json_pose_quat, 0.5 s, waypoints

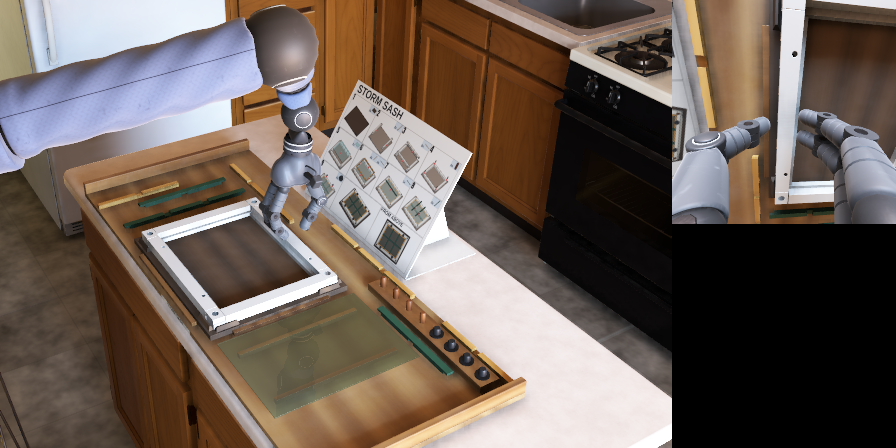R 808 -113 78, -7 1 -100, -100 6 7, 36, tips 0 -30 177, 15 29 178, -15 29 177. Base. Camera -60 -1521 1150, 48 69 -54, 82 -57 1
{"arm": {"position": [0.808, -0.113, 0.078], "rotation": [0.023, 0.686, -0.727, -0.030], "gripper": 0.036, "thumb": [0.000, -0.030, 0.177], "index": [0.015, 0.029, 0.178], "middle": [-0.015, 0.029, 0.177]}, "base": [0.000, 0.000, 0.000]}

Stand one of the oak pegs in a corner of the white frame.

{"arm": {"position": [0.847, -0.239, 0.085], "rotation": [0.011, 0.686, -0.727, -0.013], "gripper": 0.021, "thumb": [0.000, -0.020, 0.175], "index": [0.015, 0.019, 0.178], "middle": [-0.015, 0.022, 0.178]}}
